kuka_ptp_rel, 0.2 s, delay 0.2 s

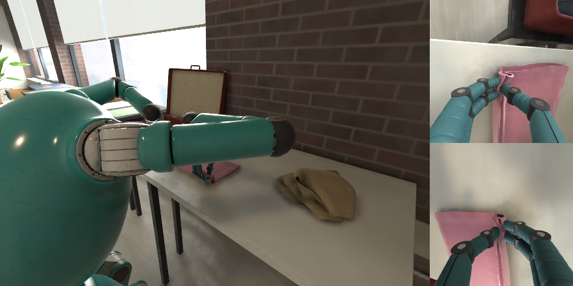R joints 102 65 -74 136 70 -86 -84, 421 -131 126, 28 0 -96, -96 1 -28, 2, tips 0 -10 146, 12 9 146, -12 10 146. L joints 114 62 -88 134 -110 79 100, 426 114 121, 29 1 -96, 96 -1 29, 0, tips 0 7 146, 12 -10 146, -12 -10 147. Torso joints 380. Base. Camera -89 -630 552, 69 62 -38, 67 -75 0

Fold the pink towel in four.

R: PTP_REL {A1 -0.03, A2 -0.10, A3 -0.06, A4 0.11, A5 -0.10, A6 -0.06, A7 0.19}
R: GRIP(0.0)
R: SET_thumb({thumb_x 0.0, thumb_y -2.4, thumb_z 1.6})
R: SET_index({index_x 0.0, index_y 1.9, index_z 1.3})
R: SET_middle({middle_x 0.0, middle_y 2.4, middle_z 1.4})
L: PTP_REL {A1 -0.09, A2 -0.04, A3 -0.04, A4 0.12, A5 -0.14, A6 0.03, A7 0.16}
L: GRIP(0.0)
L: SET_thumb({thumb_x 0.0, thumb_y 2.1, thumb_z 1.4})
L: SET_index({index_x 0.0, index_y -1.8, index_z 0.7})
L: SET_middle({middle_x 0.0, middle_y -1.8, middle_z 1.0})
